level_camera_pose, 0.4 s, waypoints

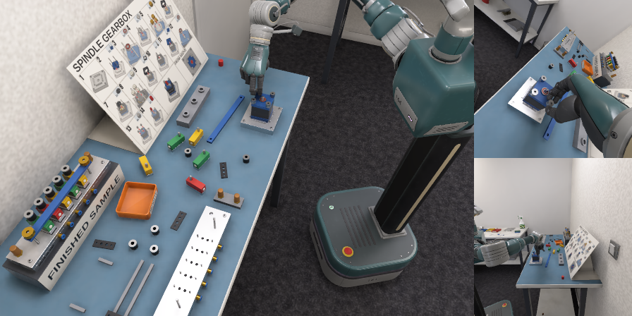R 70 808 903, 1 100 0, -28 0 -96, 11, tips 16 34 124, 24 60 126, 6 60 125, -10 43 56, -22 42 51. Base. Camera 915, 0 79 61, 100 0 0
R517702476501600500472500404011t500500500i500500500m500500500r500500500l500500500 B500500500

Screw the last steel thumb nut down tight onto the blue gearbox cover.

R517700476501600500557499418018t500497499i499505499m500504500
